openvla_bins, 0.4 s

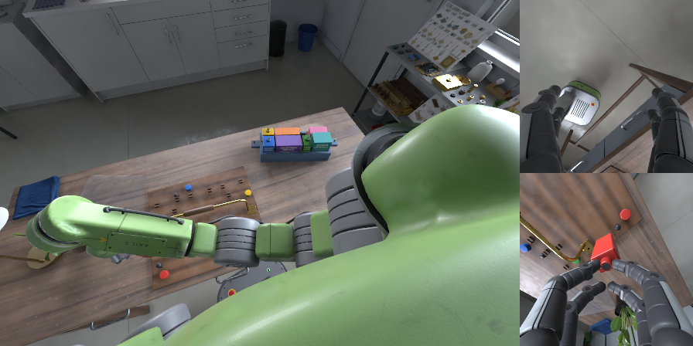R -375 198 564, -17 44 88, -34 82 -47, 14, tips 18 -14 147, 18 15 147, -18 9 145, -18 -9 145. L -533 615 391, 0 50 87, -84 -48 27, 126, tips 18 74 147, 18 -74 147, -18 -74 147, -18 74 147. Base. Head -30 60. Camera 771, 0 -50 -87

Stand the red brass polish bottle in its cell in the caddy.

135 88 86 128 128 128 0 128 130 127 128 125 127 128 125 127 128 131 127 128 128 128 128 128 128 255 128 128 128 128 128 128 128 128 128 128 128 128 128 128 128 128 128
